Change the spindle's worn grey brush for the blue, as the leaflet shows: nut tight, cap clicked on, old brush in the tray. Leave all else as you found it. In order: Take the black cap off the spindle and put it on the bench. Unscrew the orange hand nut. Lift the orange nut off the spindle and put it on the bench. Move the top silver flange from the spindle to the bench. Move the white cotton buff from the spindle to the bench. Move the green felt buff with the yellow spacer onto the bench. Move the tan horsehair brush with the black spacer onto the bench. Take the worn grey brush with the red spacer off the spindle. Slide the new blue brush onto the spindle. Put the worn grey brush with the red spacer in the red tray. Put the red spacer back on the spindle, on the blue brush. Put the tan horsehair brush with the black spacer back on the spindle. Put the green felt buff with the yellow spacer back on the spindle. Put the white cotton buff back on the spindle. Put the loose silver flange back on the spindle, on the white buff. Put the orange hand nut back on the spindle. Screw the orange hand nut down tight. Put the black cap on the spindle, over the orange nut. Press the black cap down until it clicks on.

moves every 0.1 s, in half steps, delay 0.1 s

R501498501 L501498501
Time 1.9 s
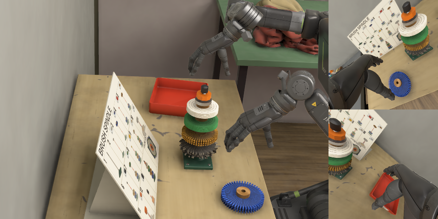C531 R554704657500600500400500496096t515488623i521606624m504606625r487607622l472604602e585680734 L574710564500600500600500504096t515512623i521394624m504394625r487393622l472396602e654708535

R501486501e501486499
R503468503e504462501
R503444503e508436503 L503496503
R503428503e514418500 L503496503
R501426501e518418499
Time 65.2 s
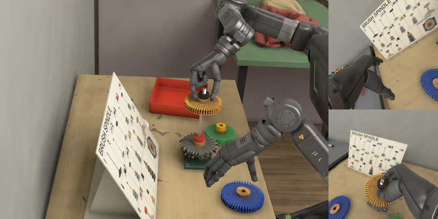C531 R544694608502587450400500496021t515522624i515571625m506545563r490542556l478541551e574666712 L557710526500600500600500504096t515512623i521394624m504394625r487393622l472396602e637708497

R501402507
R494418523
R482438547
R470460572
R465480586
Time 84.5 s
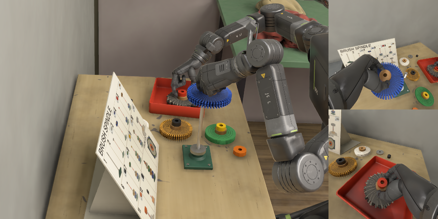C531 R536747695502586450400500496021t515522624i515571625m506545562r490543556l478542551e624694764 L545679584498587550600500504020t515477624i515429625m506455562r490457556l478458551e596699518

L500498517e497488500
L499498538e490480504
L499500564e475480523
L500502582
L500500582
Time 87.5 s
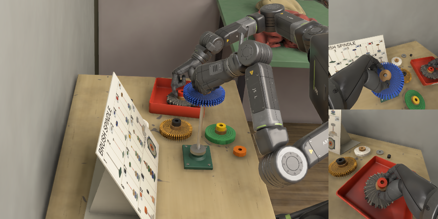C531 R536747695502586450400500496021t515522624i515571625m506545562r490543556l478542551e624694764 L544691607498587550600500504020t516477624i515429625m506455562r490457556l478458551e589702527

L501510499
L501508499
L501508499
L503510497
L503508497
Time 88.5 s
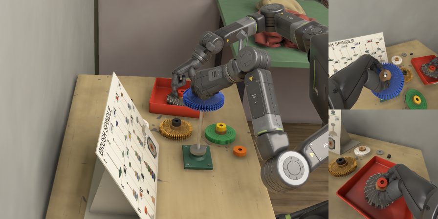C531 R536747695502586450400500496021t515522624i515571625m506545562r490543556l478542551e624694764 L544695607498587550600500504020t516477624i515429625m506455562r490457556l478458551e590705526

L501536499
L501566499
L503584497
L501596496
L503598497
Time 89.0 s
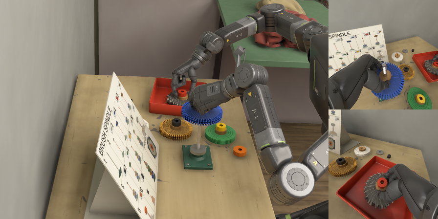C531 R536747695502586450400500496021t515522624i515571625m506545562r490543556l478542551e624694764 L544712607498587550600500504020t516478624i515429625m506455562r490457556l478458551e597715523

L501598499e544546484
L501594499e542540486
L501580499
L503562497
L501538499
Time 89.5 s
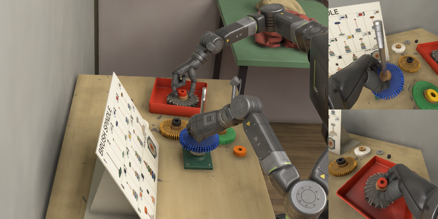C531 R536747695502586450400500496021t515522624i515571625m506545562r490543556l478542551e624694764 L544734607498587550600500504020t516478624i515429625m506455562r490457556l478458551e607725520

L501524499
hold
hold
Lt500483496
hold
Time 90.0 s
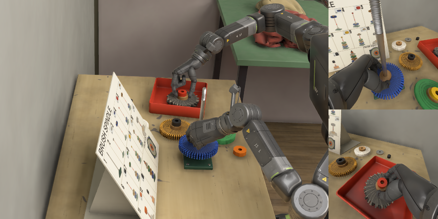C531 R536747695502586450400500496021t515522624i515571625m506545562r490543556l478542551e624694764 L544738607498587550600500504020t516478624i515429625m506455562r490457556l478458551e608726520

hold
Lt500491498i501509498
Lt501500500i500501500
Lt501501500i500499500
Lt500501500i500498500
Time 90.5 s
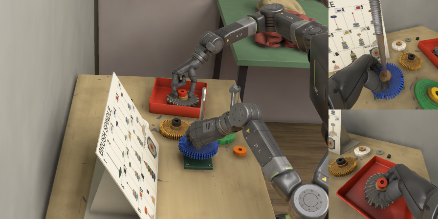C531 R536747695502586450400500496021t515522624i515571625m506545562r490543556l478542551e624694764 L544738607498587550600500504023t516479624i515428625m506455562r490457556l478458551e608726520

L501496499t500501500i500498500
L501492499t500502500i500497500
L501480493t500506500i500495500m500501504r500500503l500501503
L503470486t500502500i500498500m500501506
L504468459t500506500i500495500m500502507r500501503l501503504
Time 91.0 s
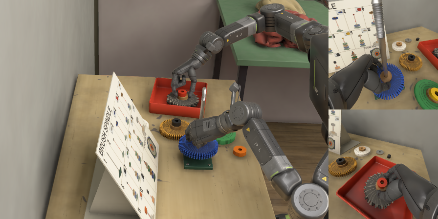C531 R536747695502586450400500496021t515522624i515571625m506545562r490543556l478542551e624694764 L544735605498587550600500504029t515484624i515423625m506456566r490458558l478459553e607725519

L511472432499500501500i500496500m500500506r500502506l501501504
L521466414492500500500i500496500m500500505
L533456408484500499500r500501505l500500503
L538444408479500499500m500500502r500500502l501501502
L542442407476500499500r500500502l500500502
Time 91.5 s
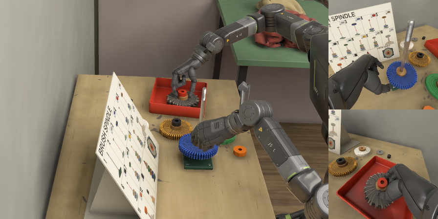C531 R536747695502586450400500496021t515522624i515571625m506545562r490543556l478542551e624694764 L550725585498591542600500505035t515488624i515419625m506456573r490460565l479461558e618713506

L544440408476502499500m500500501
L544440408476502499500l500500501
L544440408476500499500
L544442408476500499500
L544442408475500497500
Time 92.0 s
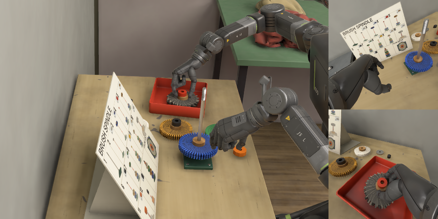C531 R536747695502586450400500496021t515522624i515571625m506545562r490543556l478542551e624694764 L561711560498598522600501504035t515488624i515419625m506456574r490460566l478461559e633697496

L542442409475500497500
L541442414477500497500
L538446419479500499500
L531460438483500500500
L523472458489500500500
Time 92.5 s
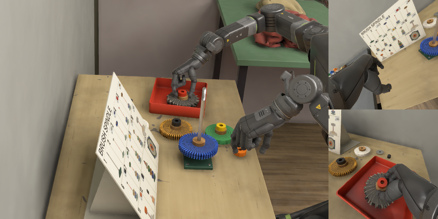C531 R536747695502586450400500496021t515522624i515571625m506545562r490543556l478542551e624694764 L570698539500600503600500504035t515488624i515419625m506456574r490460566l478461559e648685493

Rt501515497 L511486477
L503494492499500499500
hold
hold
hold
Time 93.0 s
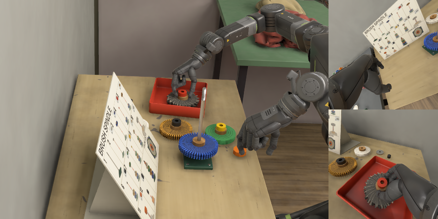C531 R536747695502586450400500496021t515522624i515571625m506545562r490543556l478542551e624694764 L572696536500600500600500504035t515488624i515419625m506456574r490460566l478461559e650684493

hold
hold
L500500503
hold
hold
L500498500
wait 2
Rt500508499i501492499
Rt500501500i500499500
Rt500499500i500501500
Rt500498500i500502500
R501500501t500498500i500502500
R501496501t500497500i500503500
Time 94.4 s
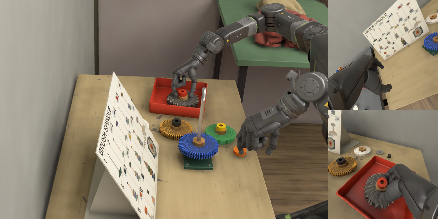C531 R536747695502586450400500496024t516520624i515573625m506545562r490543556l478542551e624694764 L572696536500600500600500504035t515488624i515419625m506456574r490460566l478461559e650684493

R501482501t499494500i500506500m500499504r500498503l500499503
R503466500t499496500i500506500m500499506r500497504
R503450500i500503500m500500506r500498506l501498506
R503446500m500500506r500500504
R501458499m500500506r500500503l500500503
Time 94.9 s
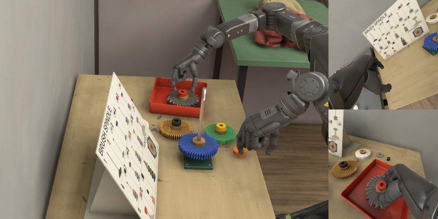C531 R536738695502587450400500496032t515515624i515579625m506544569r490540562l478539557e625692764 L571696536500600500600500504035t515488624i515419625m506456574r490460566l478461559e650684493

Rr500500502l500500502
R500504500r500500502
R501516501m500500501r500500502
R501516501r500500502l501500501
hold
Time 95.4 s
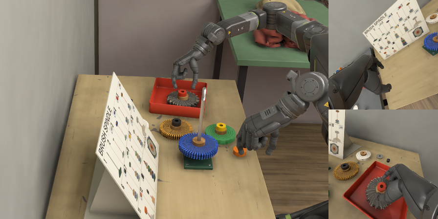C531 R536739695502587450400500496032t515515624i515579625m506544574r490540565l478539559e625693764 L571696536500600500600500504035t515488624i515419625m506456574r490460566l478461559e650684493

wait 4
R500500500
hold
hold
hold
R499510499
R497522500t500503500i500497500
R497526500t500505500i500495500
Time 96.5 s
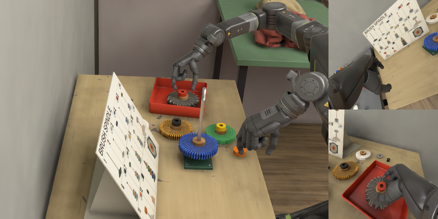C531 R536740695502587450400500496032t515515624i515579625m506544574r490540566l479539559e625693764 L571696536500600500600500504035t515488624i515419625m506456574r490460566l478461559e650684493

R499522501i500495500
R500512500t500504500i500495500
Rt500501500i500499500
Rt501505499i501494499m500500499r500500499l500500499
Rt500503500i500496500m500500501r500499500l500499500
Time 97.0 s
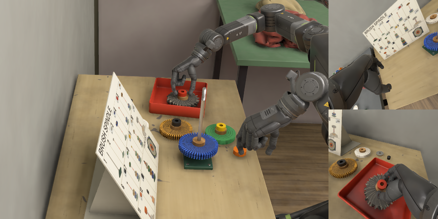C531 R536744695502587450400500496023t515520624i515573625m506544574r490540566l479539559e624694764 L571696536500600500600500504035t515488624i515419625m506456574r490460566l478461559e650684493

Rt500508500i500491500m500500501r500500501
Rt500499500i500501500r500500501l500500501
Rt500504499i500496499m500500499r500500499l500501499
Rt501510498i501491497m500500497r500500497l501500497
Rt501514497i501487497l501500497
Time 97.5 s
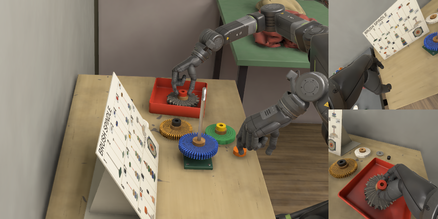C531 R536744695502587450400500496016t515524624i515568625m506544574r490540566l478539559e624694764 L571696536500600500600500504035t515488624i515419625m506456574r490460566l478461559e650684493

Rm500500497r500500497l501501497
Ri502488497m500500497r500500497l501501497
Rm500500497r500500497
Rm500500497r500500497l500500498
Rm500500497r500501497l500500498
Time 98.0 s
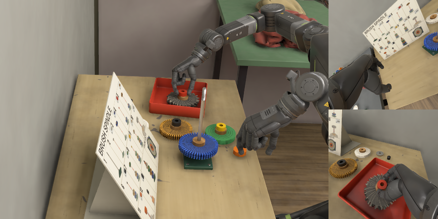C531 R536744695502587450400500496014t515526624i516567625m506544569r490540561l479540554e624694764 L571696536500600500600500504035t515488624i515419625m506456574r490460566l478461559e650684493

hold
R501488501m500500497r500501498l500501498
R501470501
R501446499m500500497r500501498
R501426493
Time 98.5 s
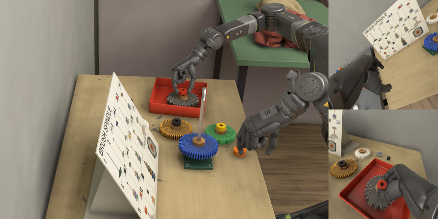C531 R536741695502587450400500496014t515526624i516567625m507544565r490541557l479541552e625693764 L571696536500600500600500504035t515488624i515419625m506456574r490460566l478461559e650684493

R503420475
R506428449m500501499r499501499l500501499
R509434426
R511434412
R511432407e436488473
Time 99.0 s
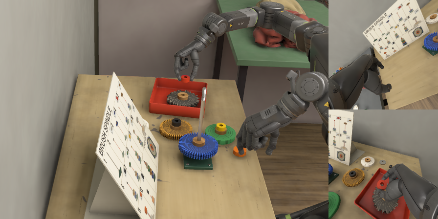C531 R537723684502587450400500496015t515526624i516567625m507545563r490542556l478542551e617692761 L571696536500600500600500504035t515488624i515419625m506456574r490460566l478461559e650684493

R511432407
R510432408
R513432408
R513432408
R513432408
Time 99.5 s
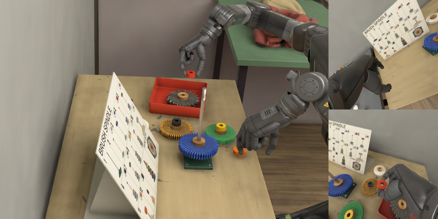C531 R539706660502587450400500496015t515526624i516567625m507545563r490542556l478542551e598687750 L571696536500600500600500504035t515488624i515419625m506456574r490460566l478461559e649685493

R510432408
R511432407
R513436405
R514442404e446450418
R514458401
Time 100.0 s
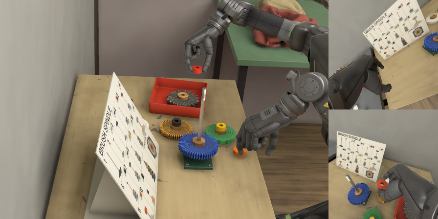C531 R542689635502587450400500496015t515526624i516567625m507545563r490542556l478542551e581676731 L571696536500600500600500504035t515488624i515419625m506456574r490460566l478461559e650685493

R514474395
R514488401
R511496418
R508504443
R504518470
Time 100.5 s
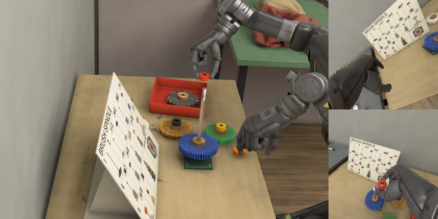C531 R544685611502587450400500496015t515526624i516567625m507545563r490542556l478542551e572670711 L571696536500600501600500504035t515488624i515419625m506456574r490460566l478461559e650684493

R503520489
hold
hold
hold
hold
hold
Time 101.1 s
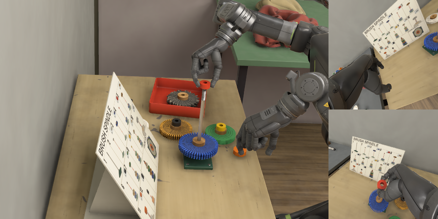C531 R544688608502587450400500496015t515526624i516567625m507545563r490542556l478542551e572672709 L571696536500600501600500504035t515488624i515419625m506456574r490460566l478461559e650684493

R503498503
R504496504
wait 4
R500502503
R501508501
R501510501
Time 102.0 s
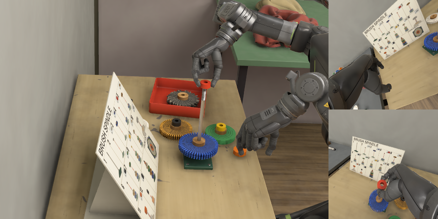C531 R545689609502587450400500496015t515526624i516567625m507545563r490542556l478542551e572672710 L571696536500600501600500504035t515488624i515419625m506456574r490460566l478461559e650684493

R501510501
R500508503
R503510503
R503510503
R503510503
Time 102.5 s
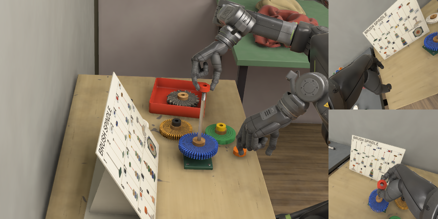C531 R545692608502587450400500496015t515526624i516567625m507545563r490542556l478542551e572674710 L571696536500600501600500504035t515488624i515419625m506456574r490460566l478461559e650684493

R501508501
R503508503
R503508503
R503508503
R501510501
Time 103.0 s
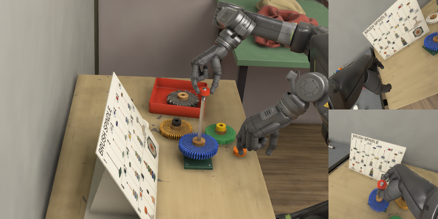C531 R545694608502587450400500496015t516526624i516567625m507545563r490542556l478542551e571675710 L571696536500600501600500504035t515488624i515419625m506456574r490460566l478461559e650684493

R501510501
R500510503
R503508503
R503508503
R503508503
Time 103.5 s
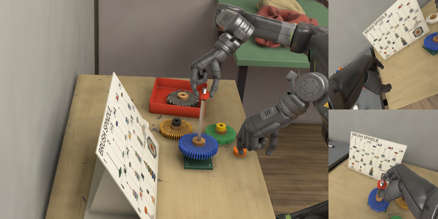C531 R545697608502587450400500496015t516526624i516567625m507545563r490542556l478542551e571677711 L571696536500600501600500504035t515488624i515419625m506456574r490460566l478461559e650684493

R501510501
R501510501
R503508503
R503508503
hold
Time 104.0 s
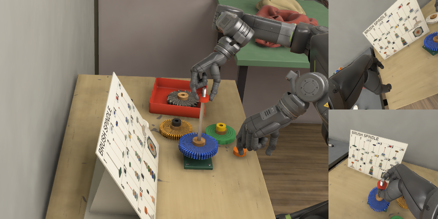C531 R545700609502587450400500496015t516526624i516567625m507545563r490542556l478542551e571678711 L571696536500600501600500504035t515488624i515419625m506456574r490460566l478461559e650684493

hold
hold
R503516503
R501540501
R501570501
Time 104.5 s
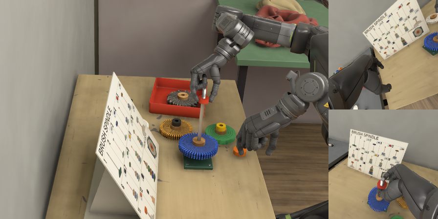C531 R545703608502587450400500496015t516526624i516567625m507545563r490542556l478542550e571681711 L571696536500600501600500504035t515488624i515419625m506456574r490460566l478461559e650684493

R501588504
R501600504
R501600501
R503586503
R503566503
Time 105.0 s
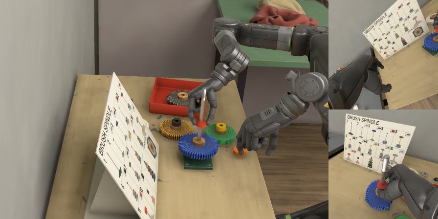C531 R545727608503587450400501496015t516526624i516567625m507545563r490542556l478542551e572695713 L571696536500600501600500504035t515488624i515419625m506456574r490460566l478461559e650684493

R503544503
R501528501
hold
hold
hold
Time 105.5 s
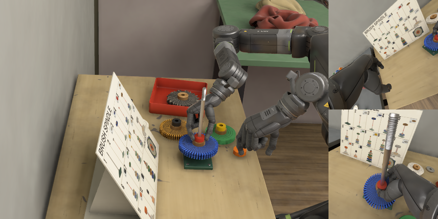C531 R545736608502587450400500496015t516526624i516567625m507545563r490542556l478542550e573699713 L571696536500600501600500504035t515488624i515419625m506456574r490460566l478461559e650684493

Rt500506499i500494499
Rt500499500i500499500
Ri500501500
R503496503t500499500i500501500
Rt500498500i500502500
R501492504t500497500i500502500
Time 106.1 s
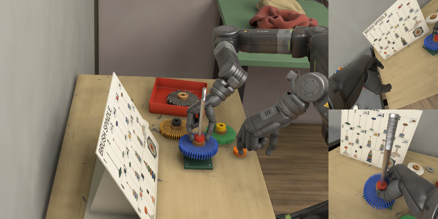C531 R545735609502587450400500496018t516524624i516569625m507545563r490542556l478542550e573699713 L571696536500600501600500504035t515488624i515419625m506456574r490460566l478461559e650684493

R500480506t500497500i500503500
R500468514m500499504r500498502l500499501
R499472538t500493500i500508500m500499506r500498506l501498505
R494484565t500491500i500509500m500500507r500499505l500498504
R479496589m500500506r500500503l500500504
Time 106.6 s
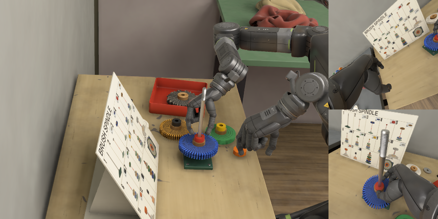C531 R544731613502587450400500496027t515518624i515576625m507544567r490540560l478540554e575696720 L571696536500600501600500504035t515488624i515419625m506456574r490460566l478461559e650684493

R463506599m500500505r500500502l500499504
R452516602m500500504r500500502l501499504
R446520599r500500502e547494569
R452522588r500500502
R459526572r500500502
